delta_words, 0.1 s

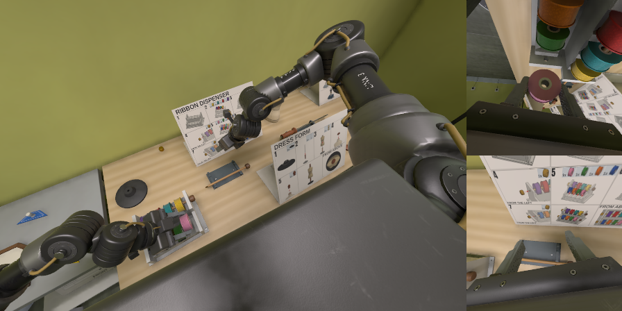R -33 562 445, -36 86 35, 69 0 72, 78. L -168 595 125, 50 78 37, -46 -12 88, 57. Base. Camera 737, 0 83 56, 100 0 0

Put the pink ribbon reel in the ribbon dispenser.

R right 0 tipaway 0 L left 4 down 31 tipnear 1 ccw 2 tipright 2 close 11 B500500500
